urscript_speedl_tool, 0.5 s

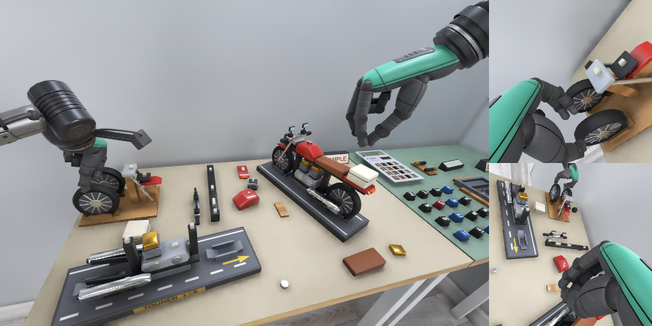R 208 137 309, 0 100 0, -93 0 36, 0, tips 15 43 122, 24 53 125, 4 50 125, -10 42 60, -21 40 55. L -318 307 374, -32 94 -9, 25 -1 -97, 36, tips 15 -21 124, 23 -72 126, 6 -73 126, -10 -41 66, -21 -39 60. Base. Camera 423, 4 54 84, 100 -7 0

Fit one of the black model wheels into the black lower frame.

speedl(in_tool([0.000, 0.000, 0.000, 0.00, 0.00, 0.00]), a=5) # right
rq_move(255) # right
set_thumb([0.000, 0.000, 0.000]) # right
set_index([0.000, 0.000, 0.000]) # right
set_middle([0.002, -0.002, -0.001]) # right
set_ring([0.000, 0.000, 0.000]) # right
set_little([0.000, 0.000, 0.000]) # right
speedl(in_tool([0.013, 0.002, 0.033, 0.00, 0.00, 0.00]), a=5) # left
rq_move(160) # left
set_thumb([0.000, 0.000, 0.000]) # left
set_index([0.000, 0.004, -0.001]) # left
set_middle([0.000, 0.002, -0.001]) # left
set_ring([0.000, 0.000, 0.000]) # left
set_little([0.000, 0.000, 0.000]) # left
set_base([0.000, 0.000, 0.000])
